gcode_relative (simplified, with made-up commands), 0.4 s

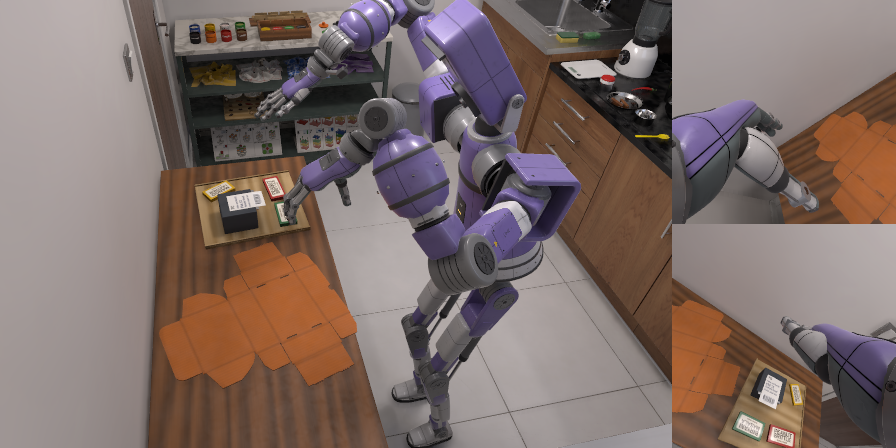R 432 -268 1272, 0 0 -100, 100 0 0, 29, tips 55 103 75, 26 141 101, 4 153 102, -17 144 97. L 463 200 1361, 0 0 -100, -100 0 0, 96, tips 25 7 125, 21 -110 123, 4 -108 125, -13 -107 121. Base. Camera 619 964 2030, -18 -72 -67, -98 22 2

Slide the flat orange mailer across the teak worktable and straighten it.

T1 G91 G1 X0.0 Y0.0 Z0.0 A0.0 B0.0 C0.0 S28.1
T1 M100 (thumb) 0.2 1.1 -1.0
T2 G91 G1 X0.0 Y0.0 Z0.0 A0.0 B0.0 C0.0 S29.3
T2 M100 (thumb) 8.6 -90.6 -50.5
T2 M100 (index) 4.0 -23.3 -20.0
T2 M100 (middle) -0.1 -34.6 -18.1
T2 M100 (ring) -4.2 -28.3 -16.2
